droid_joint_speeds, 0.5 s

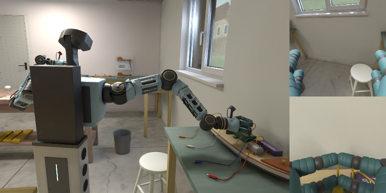R joints 129 61 99 84 -1 -58 -47, 29 -905 149, 9 -100 -3, -100 -9 0, 0, tips 19 -5 108, 19 6 109, -19 7 109, -19 -6 108. L joints 41 49 6 122 -79 75 -104, 454 174 371, 50 -83 -23, -86 -49 -10, 112, tips 19 66 131, 19 -66 131, -19 -66 131, -19 66 131. Torso joints 606. Camera -894 -456 476, 97 8 -22, 9 -100 2

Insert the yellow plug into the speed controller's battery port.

[-0.01, 0.05, 0.05, -0.04, 0.03, -0.02, -0.05, 1.00, 0.000, 0.000, 0.000, 0.000, 0.000, 0.000, 0.000, 0.000, 0.000, 0.000, 0.000, 0.000, 0.00, 0.00, 0.00, 0.00, 0.00, 0.00, 0.00, 0.00, 0.000, 0.000, 0.000, 0.000, 0.000, 0.000, 0.000, 0.000, 0.000, 0.000, 0.000, 0.000, 0.001]
